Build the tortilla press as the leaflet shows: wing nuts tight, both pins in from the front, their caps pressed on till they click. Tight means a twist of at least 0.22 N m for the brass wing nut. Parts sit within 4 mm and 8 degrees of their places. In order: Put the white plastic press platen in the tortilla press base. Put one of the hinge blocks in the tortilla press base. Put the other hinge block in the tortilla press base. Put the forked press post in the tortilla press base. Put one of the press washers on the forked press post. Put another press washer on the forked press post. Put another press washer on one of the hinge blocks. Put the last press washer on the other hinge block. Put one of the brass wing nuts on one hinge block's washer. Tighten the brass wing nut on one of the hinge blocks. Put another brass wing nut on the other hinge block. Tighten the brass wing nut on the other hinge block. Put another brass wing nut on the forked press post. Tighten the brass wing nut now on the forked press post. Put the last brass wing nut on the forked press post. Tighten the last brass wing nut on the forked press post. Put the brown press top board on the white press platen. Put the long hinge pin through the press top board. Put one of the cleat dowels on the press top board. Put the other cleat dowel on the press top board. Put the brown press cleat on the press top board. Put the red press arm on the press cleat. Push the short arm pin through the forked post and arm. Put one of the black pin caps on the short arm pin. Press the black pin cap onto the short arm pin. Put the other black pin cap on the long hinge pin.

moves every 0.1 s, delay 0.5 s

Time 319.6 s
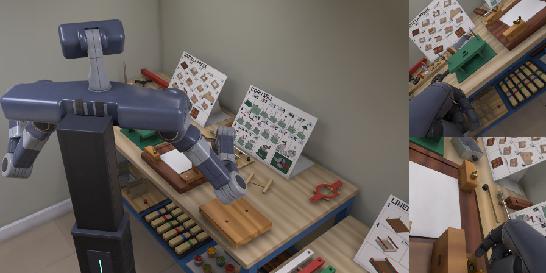C533 R515773627500600501487499599025t515519624i515575626m507543574r490541566l478540559e523728524 L341740634500600500421500439009t518470607i518436608m507456574r490460566l479461560e326734561

R500493499
R500481498500499500500
R501479496500494500500
R502488494500487500500
R503496493500483500500
R503498492500482500500
R503499492500482500500
R503499492500482500500e511488503
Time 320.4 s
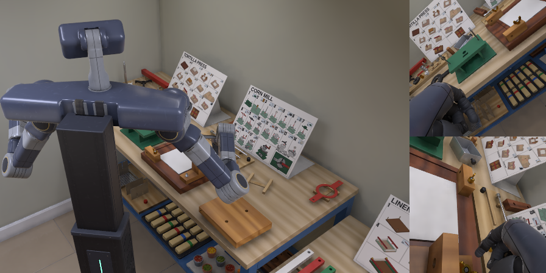C533 R515767627500600501483499599025t515519624i515575626m507543574r490540566l479539559e526726524 L341740634500600500421500439009t518470607i518436608m507456574r490460566l479461560e326734561

R503499492500482500500
R503499492499482500500
R503499492500482500500
R503499492500482500500
R503499493500484500500
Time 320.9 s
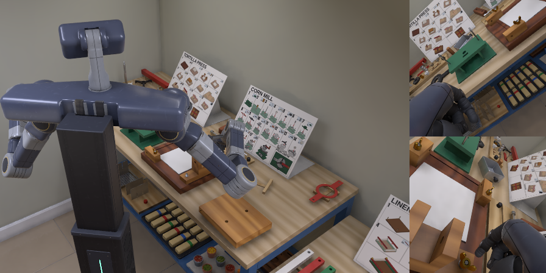C533 R516766623500600501452499588025t515519624i515575626m507543574r490540566l479539559e532719524 L341740634500600500421500439009t518470607i518436608m507456574r490460566l479461560e326734561

R502500494500487500500
R501500496500492500500
hold
hold
hold
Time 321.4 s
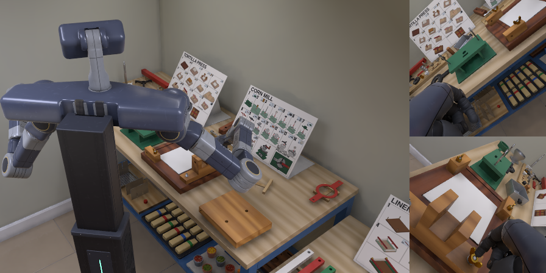C533 R518766619500600500426500567025t515519624i515575626m507543574r490540566l479539560e535716527 L341740634500600500421500439009t518470607i518436608m507456574r490460566l479461560e326734561

R500506499
R500512499
R499513499e499502502
R498511500
R496507504
R493503507
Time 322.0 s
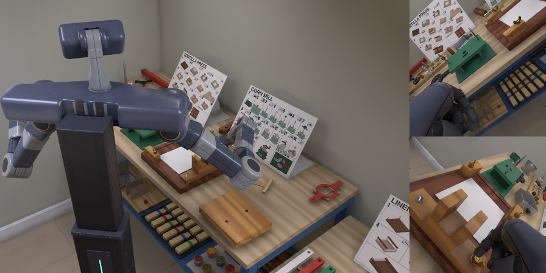C533 R518766618500600501421500562025t515519624i515575626m507543574r490540566l479539559e535716528 L341740634500600500421500439009t518470607i518436608m507456574r490460566l479461560e326734561

R493500509
R495499509
R498499510500500500500
R501500510i499506500
R505500509
